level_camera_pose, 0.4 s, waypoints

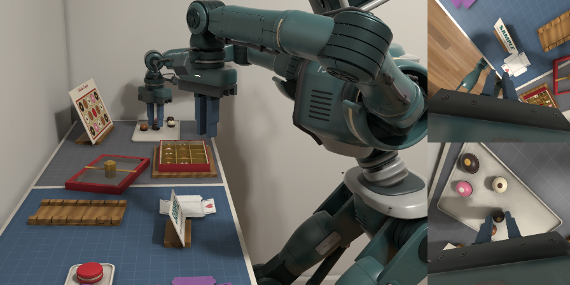R -186 439 1627, 1 100 1, 82 0 -58, 28. L -9 262 929, 1 100 -1, -72 1 70, 16. Base. Camera 467, 1 30 96, 100 -2 0
R453610657501600501582500442028 L498566482501600499428501570016 B500500500

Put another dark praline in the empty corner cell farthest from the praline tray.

R454608656501600501582500443022
